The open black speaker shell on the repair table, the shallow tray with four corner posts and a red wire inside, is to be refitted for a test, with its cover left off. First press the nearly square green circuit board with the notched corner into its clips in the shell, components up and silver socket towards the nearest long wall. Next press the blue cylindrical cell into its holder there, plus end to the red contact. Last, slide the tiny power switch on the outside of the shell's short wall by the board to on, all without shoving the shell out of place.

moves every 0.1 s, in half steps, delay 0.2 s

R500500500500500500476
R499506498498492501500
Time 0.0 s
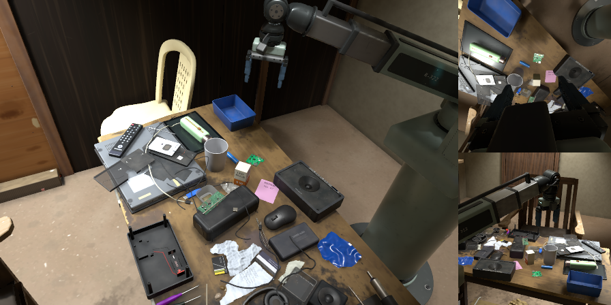C543 R532638479496600494598503480094e558588481

R501516497497480503500
R500530496498462505500
R501544493498446510500
R499552492495436513500
R500552491495434513500
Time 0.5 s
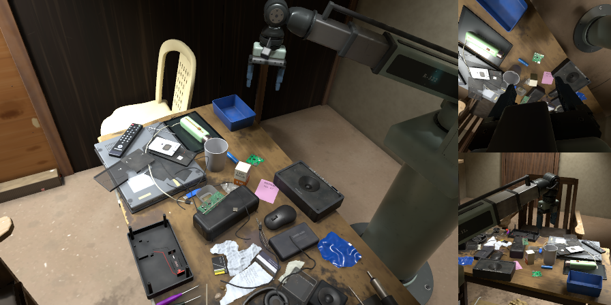C543 R532643479495600491600505499077e559591481

R500552491497436514500
R500552491498434516500
R500552491496434517500
R500552491497434519500
R501552493500436520500
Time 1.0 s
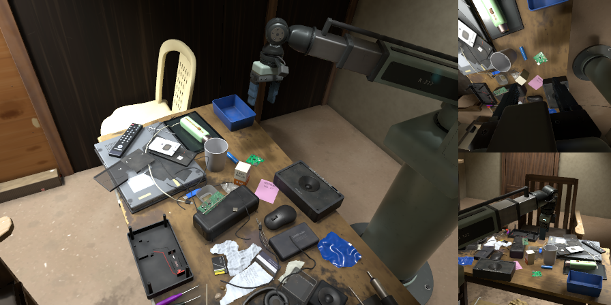C543 R532656476489598483583518553070e562603483

R501550493500436520500
R499550492500436520500
R500552491501436522500
R500552491503436523500
R500552491504436524500
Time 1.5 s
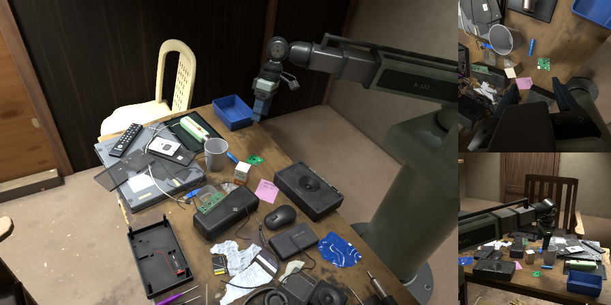C543 R532670474485596475537529588070e565616485

R499552492505438526500
R500552491503436527500
R501552493503438527500
R501550493506440528500
R501552493507438530500
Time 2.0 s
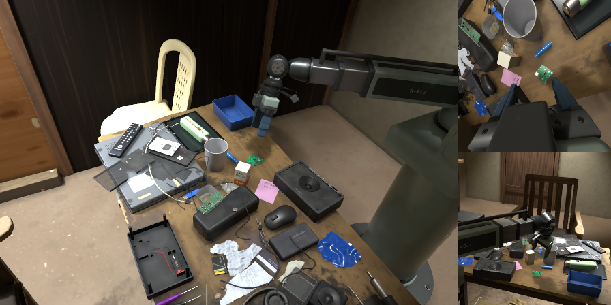C543 R532683472480592467478528593070e568629487

R500550491507440530500
R499550492507442530500
R500548491508446529500
R501538493507456525500
R500526496505468517500
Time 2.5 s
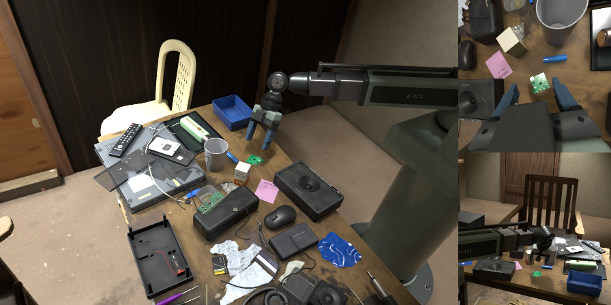C543 R532697470475588460428511569070e571642489

R502514499502482510500
R500506500
hold
hold
hold
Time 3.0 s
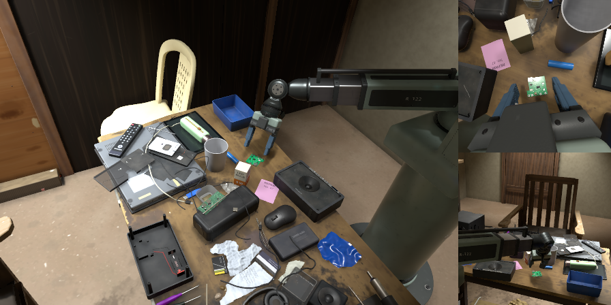C543 R532702469473586457415500553070e572648489

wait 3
R500512500
R502526499
R502540499502500499500
R504548500502500499496
R503542501
R502530499
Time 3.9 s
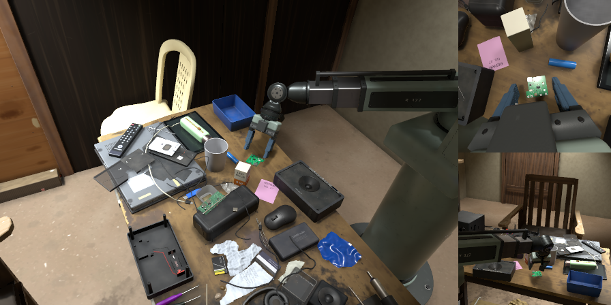C543 R532706469473587458415500553070e572652489

R500518500
R500510500
hold
R500504500
R500504500500500500476
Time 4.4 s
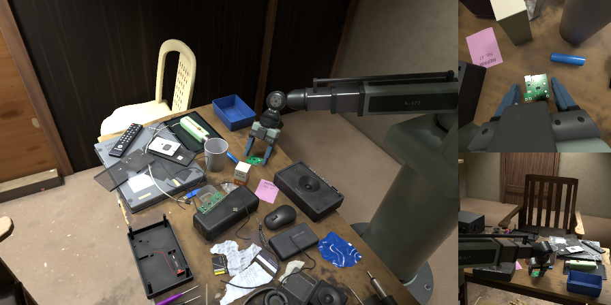C543 R533713469473587458415500553066e572658489

hold
hold
hold
hold
hold
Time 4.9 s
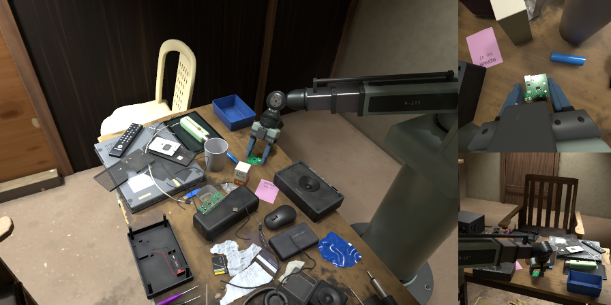C543 R533713469473587458415500553054e572658489

R500490500
R500474500503500501500
R496448500511504504500
R490426498518510507500
R487408495526516510500
R483404490529518511500
R469408474527518512500
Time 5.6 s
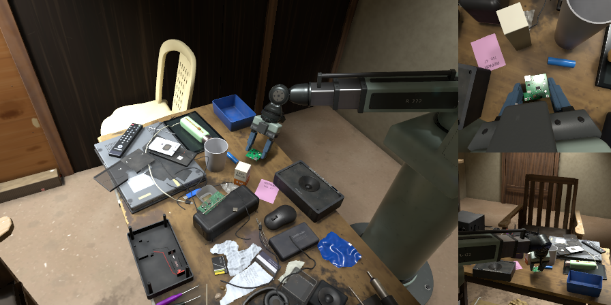C543 R532704469470589465417494556054e574649486

R453420457523518514500
R438446438518518512500
R431472423510516509500
R426488415503514507500
R427496414498512505500
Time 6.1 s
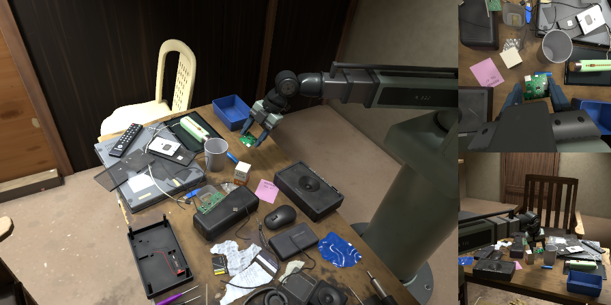C543 R523683461457590490428473564054e572631467

R426500410493510503500
R427500412490508502500
R426500410487508501500
R427500412487510501500
R429500413487510501500
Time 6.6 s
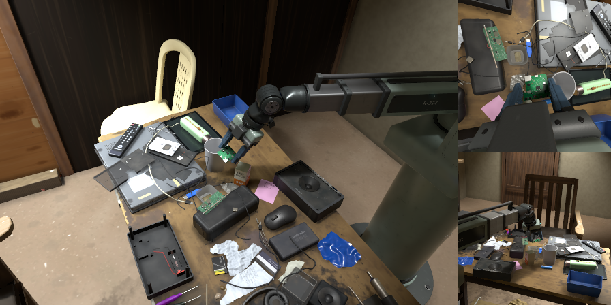C543 R506681441453588494436471571054e556631446

R428500411489510500500
R428500411488508499500
R428500411488508499500
R428500411487508499500
R428500411486508497500
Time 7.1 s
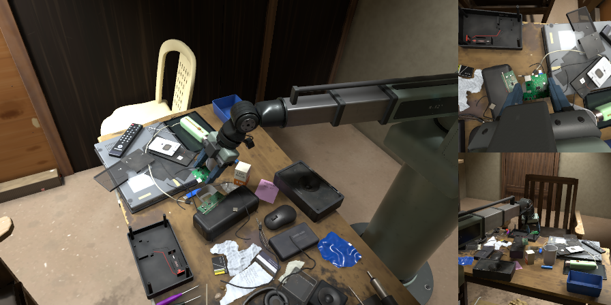C543 R486681416453587489443479580054e537631428

R428500409483508496500
R428500411485508496500
R429508413485508496500
R433520416488508497500
R442544427490510498500
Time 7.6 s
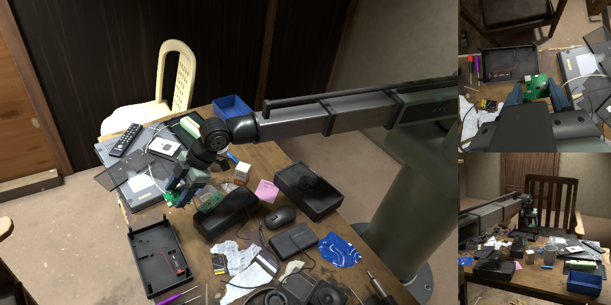C543 R467681393454587482449491586054e518631411

R454560446492510497500
R472556466
R488538483497502499500
R498518496
hold
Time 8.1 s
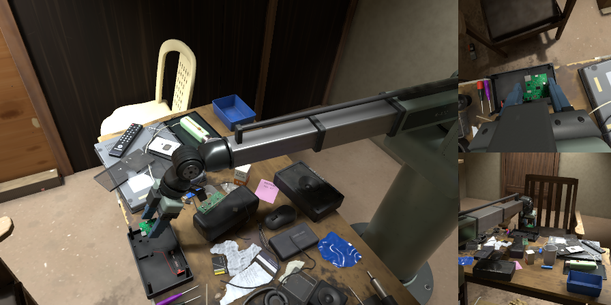C543 R454692376455587478456500590054e503641398

hold
R500500500
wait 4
R496508500
R490518498
R480536494502498499500
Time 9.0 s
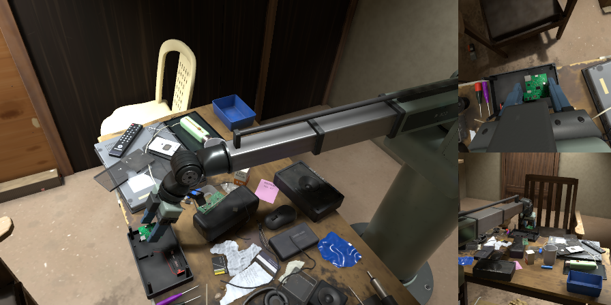C543 R453695376455587478456500590054e503643397

R476552491502496499500
R476558491500496500500
R482550493500496500500
R489538496
R495520498
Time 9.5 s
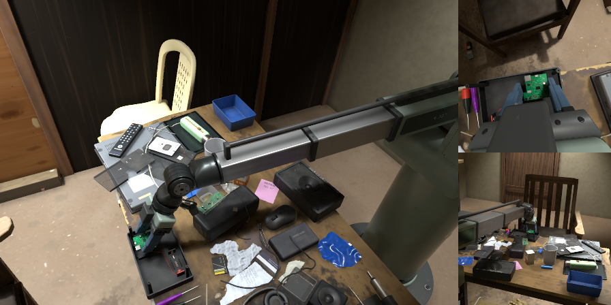C543 R449706374456587477454500589054e498652396

R500512500
hold
R501504497
R502502495
hold
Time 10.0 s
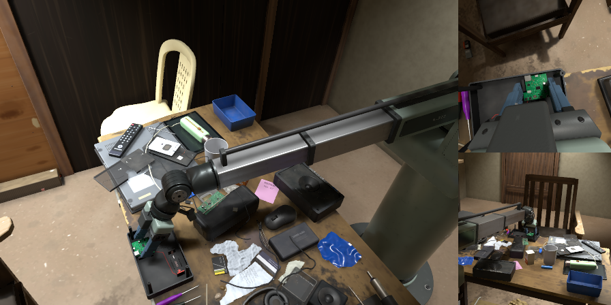C543 R448710374456587477453500588054e496657395

R502504499
R500506500500502500500
R498506501500504500500
hold
hold
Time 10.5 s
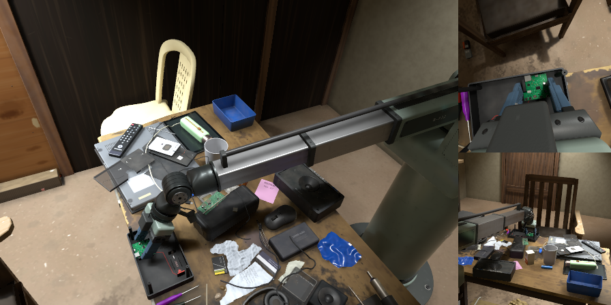C543 R448711373456587477454500589054e496658395

hold
R500504500
R500506500
R500508500
R500512500500500500500
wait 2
R500508500
R500504500
R500500500
R500496500
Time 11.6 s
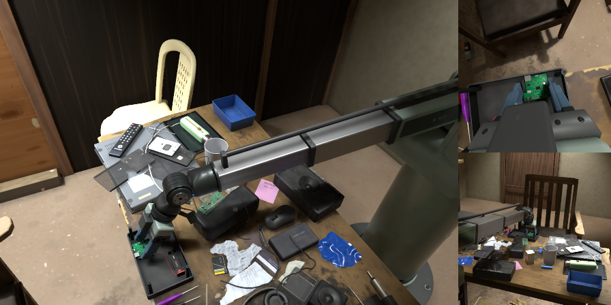C543 R448711373455587478455500589054e497658395

R500494500
hold
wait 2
R500502500
R500504500500500500510
R500504500500500500505
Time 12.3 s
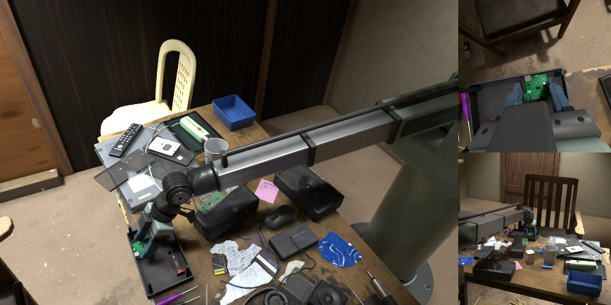C543 R448711373455587478455499589054e497658394

hold
hold
hold
hold
hold
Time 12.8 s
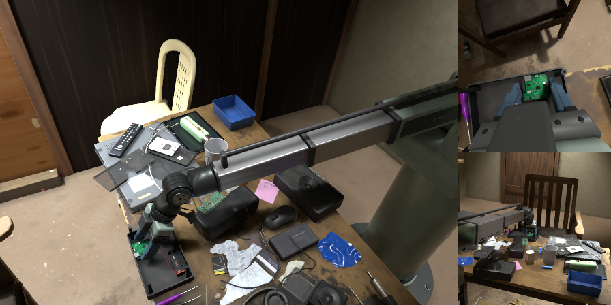C543 R448711373455587478455499589059e497658394

hold
R500486500
R501470502500502500475
R502442505500508500500
R507416510497518499500
R513398520495524498500
R522402534493528499500
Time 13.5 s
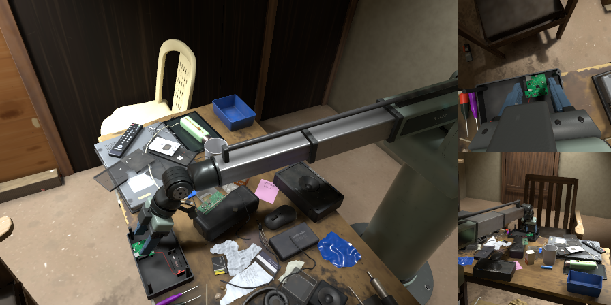C543 R448703374455587480458500591051e497653394

R536416552491528500500
R550436570490528498500
R559468581488528497500
R565484589488528497500
R566498591488528497500
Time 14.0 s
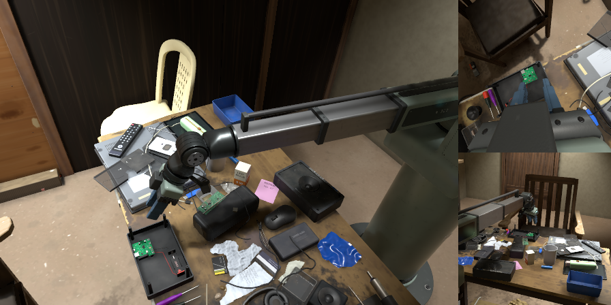C543 R457682386452586485481507598034e506633401

R568500590489528496500
R569502592489528494500
R568500590489528494500
R567500593489528496500
R568500590491528495500
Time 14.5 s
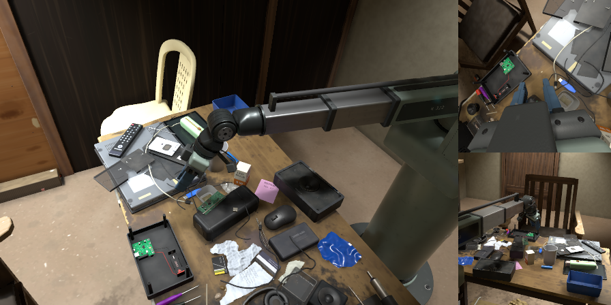C543 R474681410452587487507518598034e524631421

R569502592491528495500
R568502590491528495500
R566502591492528497500
R569500592494530496500
R569500592496530495500
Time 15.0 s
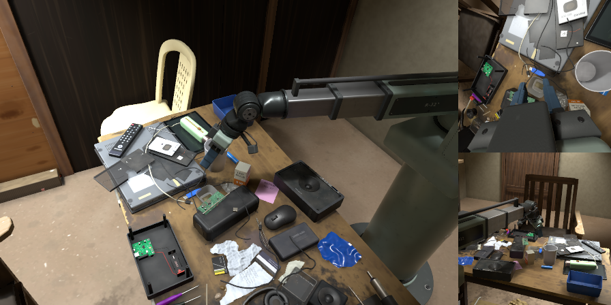C543 R491681433452587492531526591034e541631440

R568500595498532496500
R566502596502532499500
R566508596504532500500
R554530588509532500500
R535554581512534501500
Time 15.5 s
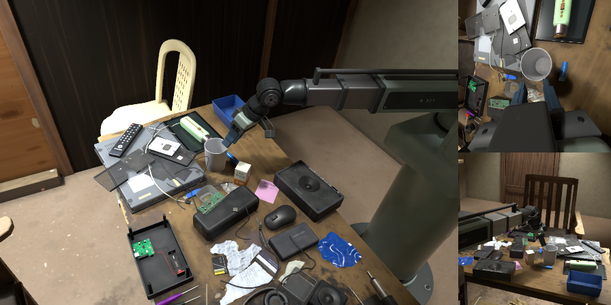C543 R508682457453588503555527579034e559631456

R509576560514534503500
R488582533515530504500
R484566514512520503500
R491542504508512503500
R496520502
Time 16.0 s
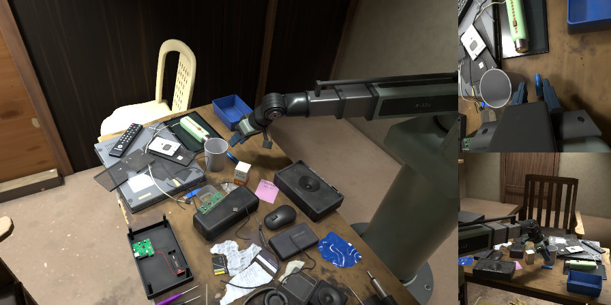C543 R513698473455586525575521563034e564644461

hold
hold
hold
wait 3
R499510498500500500493
R497520497
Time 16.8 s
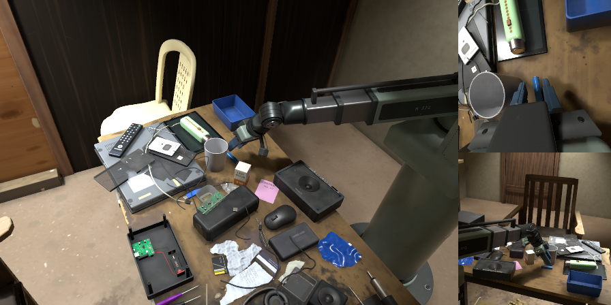C543 R512701473455585528576521561034e563649459

R496534495
R495540493
R496538495
R495528498
R497518499
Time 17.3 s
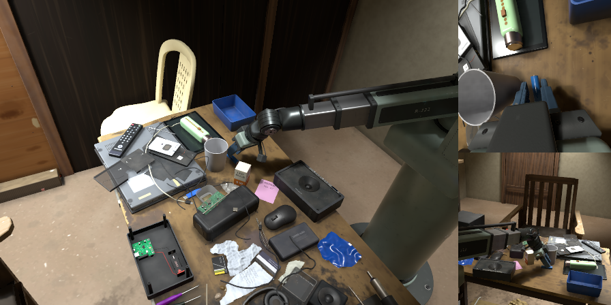C543 R511708472455585528576521561027e562654458

R497512499
R499504498
hold
R500500500499500498481
R500500500
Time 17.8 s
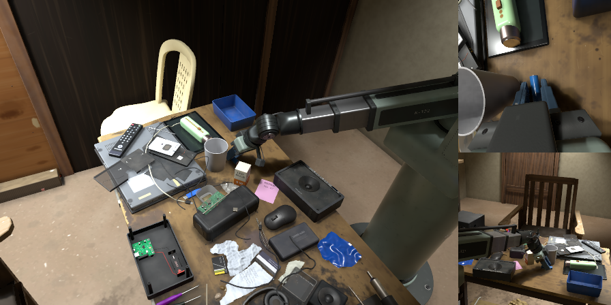C543 R510712472455585528576521561027e561658457

hold
hold
hold
hold
hold
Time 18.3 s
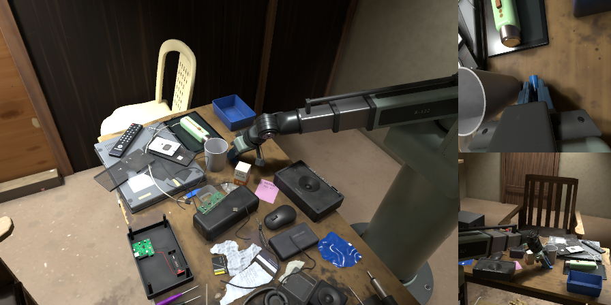C543 R510712471455585528577520561017e561658457

hold
R503488501
R505472502500498500500
R512450501498488495500
R517432499495474489500
R521414493495456485500
R523406483498444486500
R513404464501436488500
